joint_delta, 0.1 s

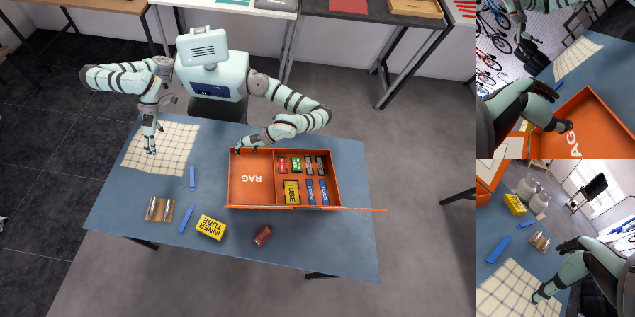R joints 130 64 -67 109 -135 116 -145, 557 -100 190, 0 0 -100, 100 0 0, 81, tips 13 -10 103, 18 89 104, 3 90 105. L joints 68 84 -13 112 148 -92 2, 499 223 124, 3 -13 -99, -26 96 -14, 48, tips 13 -9 105, 18 -69 105, 3 -69 105. Torso joints 74. Base. Camera 961 256 879, -49 -7 -87, -17 99 2

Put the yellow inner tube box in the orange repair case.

R499501500499500499499500 L549469449503416521555512t500508500i500492500m500492500 B500500500
